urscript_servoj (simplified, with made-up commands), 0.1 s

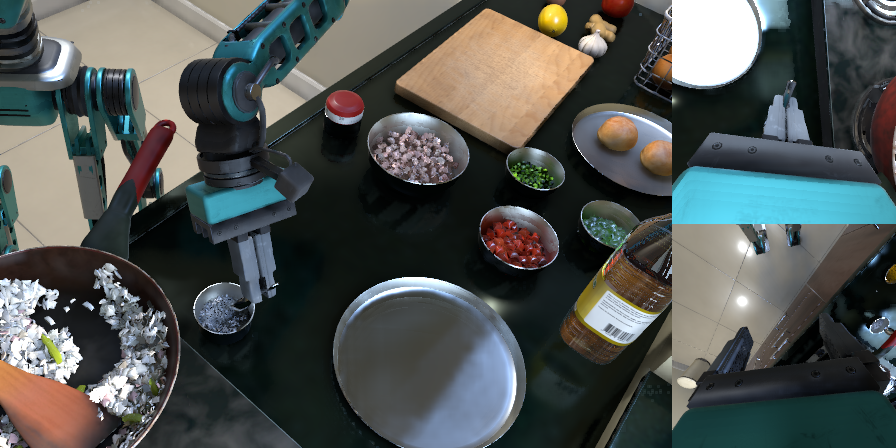R joints 128 15 -93 112 -53 83 -86, 284 11 314, 0 0 -100, 0 100 0, 94. L joints 73 70 -79 102 58 -69 -112, 526 404 131, 48 18 -86, 48 -87 9, 6. Torso joints 244. Camera 897 391 687, -63 14 -76, 9 99 11
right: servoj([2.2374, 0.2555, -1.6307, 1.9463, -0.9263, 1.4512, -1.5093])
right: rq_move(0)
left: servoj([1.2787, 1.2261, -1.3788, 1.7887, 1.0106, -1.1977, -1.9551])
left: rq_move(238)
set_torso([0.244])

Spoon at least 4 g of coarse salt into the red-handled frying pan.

left: servoj([1.2614, 1.2580, -1.3860, 1.8649, 0.9102, -1.1679, -1.8995])
left: rq_move(245)
